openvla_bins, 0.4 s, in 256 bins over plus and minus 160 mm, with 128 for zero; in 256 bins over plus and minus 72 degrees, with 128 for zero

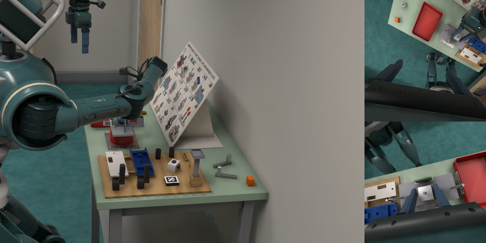R -209 -21 2035, -59 78 22, -22 -41 88, 42. L -353 -264 2019, -7 91 41, 45 40 -80, 110. Base. Camera 930, 7 -91 -41

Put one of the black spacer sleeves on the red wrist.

178 116 96 132 135 111 97 128 128 128 128 128 128 255 128 128 128
